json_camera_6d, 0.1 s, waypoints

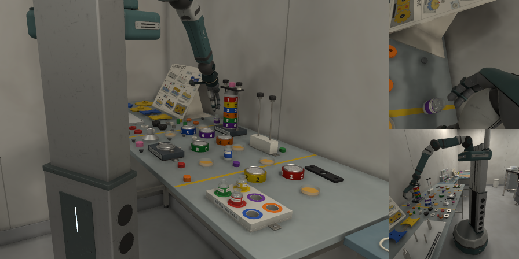R 104 -108 1680, 16 97 19, 26 -23 94, 44, tips 15 17 124, 24 76 125, 6 76 125. Base. Camera 444, 1 -96 -27
{"arm": {"position": [0.104, -0.108, 1.680], "rotation": [-0.951, 0.105, 0.290, 0.261, -0.225, 0.939], "gripper": 0.044, "thumb": [0.015, 0.017, 0.124], "index": [0.024, 0.076, 0.125], "middle": [0.006, 0.076, 0.125]}, "base": [0.000, 0.000, 0.000]}

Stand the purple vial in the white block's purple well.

{"arm": {"position": [0.112, -0.102, 1.705], "rotation": [-0.952, 0.110, 0.284, 0.254, -0.232, 0.939], "gripper": 0.043, "thumb": [0.015, 0.017, 0.124], "index": [0.024, 0.077, 0.125], "middle": [0.006, 0.076, 0.125]}, "base": [0.000, 0.000, 0.000]}
